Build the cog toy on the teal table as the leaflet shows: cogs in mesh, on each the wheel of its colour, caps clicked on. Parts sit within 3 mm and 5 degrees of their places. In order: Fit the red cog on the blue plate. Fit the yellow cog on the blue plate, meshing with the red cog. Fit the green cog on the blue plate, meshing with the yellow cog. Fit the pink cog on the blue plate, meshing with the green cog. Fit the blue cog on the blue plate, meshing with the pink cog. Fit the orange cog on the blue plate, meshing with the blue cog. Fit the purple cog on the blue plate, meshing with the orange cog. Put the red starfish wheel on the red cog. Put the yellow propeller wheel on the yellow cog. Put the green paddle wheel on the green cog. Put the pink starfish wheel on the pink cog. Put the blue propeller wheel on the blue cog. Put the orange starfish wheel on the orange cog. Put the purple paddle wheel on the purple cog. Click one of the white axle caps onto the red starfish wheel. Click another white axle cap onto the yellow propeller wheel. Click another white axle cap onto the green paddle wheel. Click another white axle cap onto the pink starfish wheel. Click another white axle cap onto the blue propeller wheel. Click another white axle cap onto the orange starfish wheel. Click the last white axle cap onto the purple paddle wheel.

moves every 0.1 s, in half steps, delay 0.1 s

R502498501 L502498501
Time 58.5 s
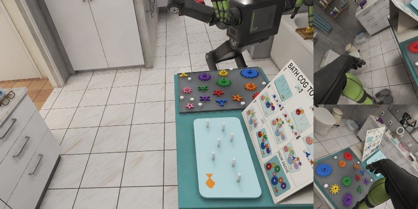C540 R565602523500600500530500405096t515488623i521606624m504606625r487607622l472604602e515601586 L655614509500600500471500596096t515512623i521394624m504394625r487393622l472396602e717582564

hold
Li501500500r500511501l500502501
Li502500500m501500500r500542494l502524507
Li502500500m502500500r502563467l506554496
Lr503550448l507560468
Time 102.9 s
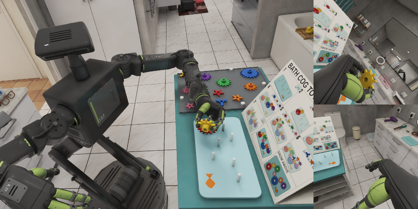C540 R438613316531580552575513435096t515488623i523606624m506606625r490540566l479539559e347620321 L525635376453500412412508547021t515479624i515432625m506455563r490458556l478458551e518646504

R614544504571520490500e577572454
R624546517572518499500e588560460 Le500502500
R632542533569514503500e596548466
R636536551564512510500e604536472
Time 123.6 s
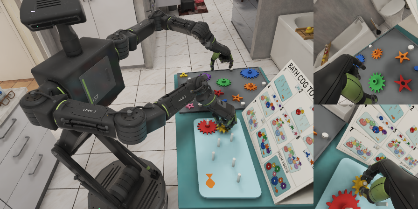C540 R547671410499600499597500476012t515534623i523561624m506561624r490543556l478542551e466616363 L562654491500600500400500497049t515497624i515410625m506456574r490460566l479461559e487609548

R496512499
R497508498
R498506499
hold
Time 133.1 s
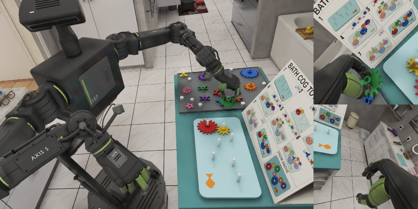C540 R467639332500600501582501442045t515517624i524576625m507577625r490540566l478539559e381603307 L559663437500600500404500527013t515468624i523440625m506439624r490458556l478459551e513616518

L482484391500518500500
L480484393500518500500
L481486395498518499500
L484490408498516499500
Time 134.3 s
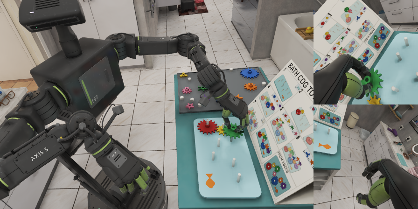C540 R467639332500600501582501442045t515517624i524576625m507577625r490540566l478539559e381603307 L553660395500600500413501549013t515468624i523440625m506439625r489457556l478458551e521616484

hold
L499498504
L499498507
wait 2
L500498503
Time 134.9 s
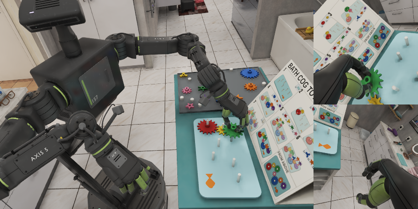C540 R467639332500600501582501442045t515517624i524576625m507577625r490540566l478539559e381603307 L553660395500600500413501549013t515468624i523440625m506439625r489457556l478458551e521616484

hold
L499500502
L497506500500496500500
L496512502500492500500
L496514502
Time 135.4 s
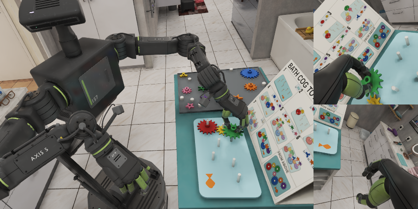C540 R467639332500600501582501442045t515517624i524576625m507577625r490540566l478539559e381603307 L553662395500600500412500547013t515468624i523440625m506439625r489457556l478458551e521617484

L499514502
L500518503
L499520504
L498526503
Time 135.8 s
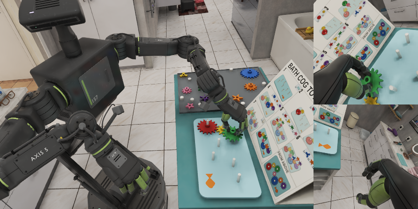C540 R467639332500600501582501442045t515517624i524576625m507577625r490540566l478539559e381603307 L553666395500600500411500546013t515468624i523440625m506439625r489457556l478458551e521619484

L498528503
L499528502
L500522503
L500516503
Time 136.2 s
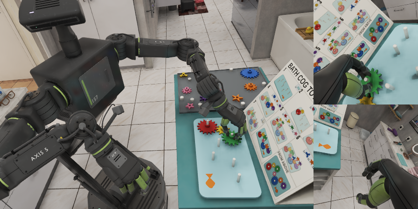C540 R467639332500600501582501442045t515517624i524576625m507577625r490540566l478539559e381603307 L553672395500600500411500546013t515468624i523440625m506439625r489457556l478458551e520622484

L499512504
L499510502
L499506502
hold
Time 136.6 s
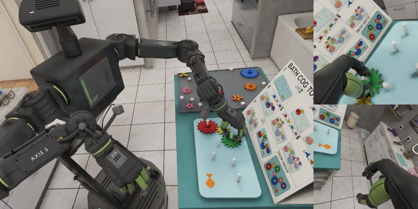C540 R467639332500600501582501442045t515517624i524576625m507577625r490540566l478539559e381603307 L553675395500600500411500546013t515468624i523440625m506439625r489457556l478458551e520624484

hold
Lt501489497i499506498m500506498
Lt500497499i500501499m500501499
Lt500502500i500498500m500498500
L500496503t500503500i500496500m500496500
L500486503t500506500i500492500m500494500r500500501l500500501
L498474506t500519500i500480500m500481500r500500503l500500503
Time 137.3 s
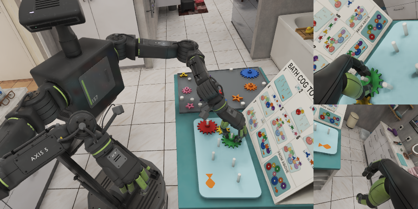C540 R467639332500600501582501442045t515517624i524576625m507577625r490540566l478539559e381604307 L553675395500600500411500546019t515471624i523437625m506436625r489457556l478458551e520624484

L493456515500502500500t500518500i500481500m500482500r500501503l500501503
L488442531t500513500m500487500r500502506l501502505e505466529
L477448561500506500500r500501504l501501503
L468464589500510500500i500499500r500500504
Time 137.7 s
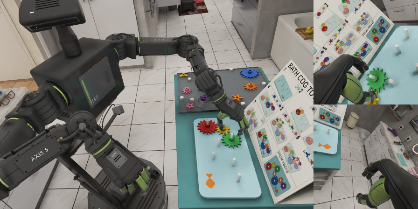C540 R467640332500600501582501442045t515517624i524576625m507577625r490540566l478539559e381604307 L551665400501600500412501547057t515489624i524417625m506417625r490459561l478460556e521620487

L464484604500512503500r500500502l500500502
L461500607500512503500r500500502
L461508607502512501500r500500502l500500502
L460510606502512501500
